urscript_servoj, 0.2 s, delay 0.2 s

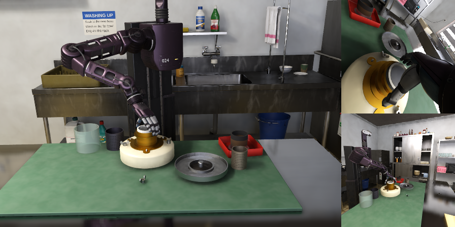R joints 39 85 -73 130 30 -41 53, 371 -267 131, 1 -2 -100, 96 29 0, 81, tips 12 -19 99, 18 97 99, 3 98 101, -11 98 98, -24 95 81. Torso joints 750. Base. Camera 1441 -785 601, -82 48 -32, 51 86 -2
servoj([0.6755, 1.4767, -1.2801, 2.2753, 0.5308, -0.7118, 0.9250])
rq_move(0)
set_thumb([0.012, -0.019, 0.099])
set_index([0.018, 0.097, 0.099])
set_middle([0.003, 0.098, 0.101])
set_ring([-0.011, 0.098, 0.098])
set_little([-0.024, 0.095, 0.081])
set_torso([0.750])
set_base([0.000, 0.000, 0.0000])

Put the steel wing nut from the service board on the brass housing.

servoj([0.7277, 1.5281, -1.2346, 2.3352, 0.6576, -0.7550, 0.8616])
set_thumb([0.012, -0.018, 0.099])
set_middle([0.003, 0.098, 0.100])
set_ring([-0.010, 0.099, 0.097])
set_little([-0.023, 0.095, 0.080])
set_base([0.000, 0.000, 0.0004])
